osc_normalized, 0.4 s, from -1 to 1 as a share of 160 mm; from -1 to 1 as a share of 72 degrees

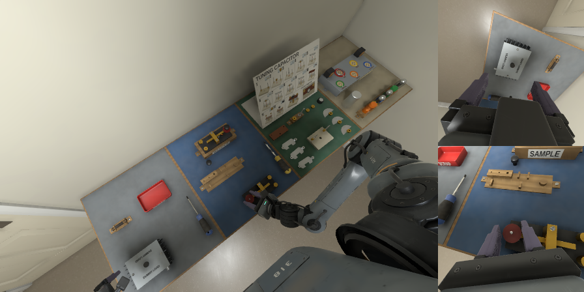R 201 -204 55, 63 24 -74, 35 -94 0, 44. L 221 325 219, 11 -9 -99, 99 14 10, 94. Base. Head -36 69. Camera 205 -33 955, 29 -22 -93, -59 -81 0

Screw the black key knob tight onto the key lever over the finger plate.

[0.069, 0.013, 0.098, -0.011, 0.020, -0.007, -0.08, 0.000, 0.000, 0.000, 0.000, 0.000, 0.000, -1.00, 0.000, 0.000, 0.000, 0.000, 0.000]
